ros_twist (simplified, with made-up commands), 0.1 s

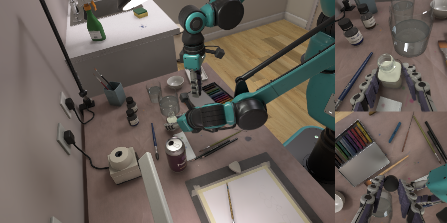R 542 -375 899, -1 0 -100, 85 53 0, 28. L 651 -399 785, 8 -77 -64, -100 -10 0, 44. Camera 948 117 1408, -35 -64 -69, -80 59 -14

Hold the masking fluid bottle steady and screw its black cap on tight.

right_twist: {linear: {x: 0.135, y: 0.045, z: -0.055}, angular: {x: 0.00, y: 0.00, z: 0.00}}
right_gripper: {position: 0.001}
left_twist: {linear: {x: -0.094, y: 0.104, z: 0.005}, angular: {x: 0.00, y: 0.00, z: 0.00}}
left_gripper: {position: 0.035}
